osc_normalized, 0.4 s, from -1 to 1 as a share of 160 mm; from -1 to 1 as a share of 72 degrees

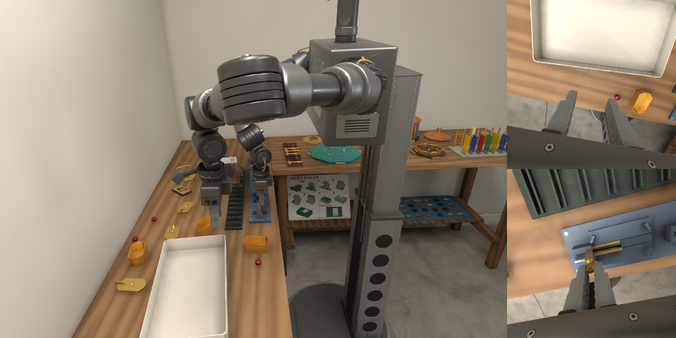R 322 -66 79, 1 0 -100, 0 -100 0, 9. L 441 340 284, 1 0 -100, 0 -100 0, 40. Base. Camera 318 1044 762, 3 -90 -43, -100 -1 -4

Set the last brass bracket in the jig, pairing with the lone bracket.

[-0.004, 0.001, -0.058, 0.000, 0.000, 0.000, 1.00, 0.000, 0.000, 0.000, 0.000, 0.000, 0.000, 0.28, 0.000, 0.000, 0.000]
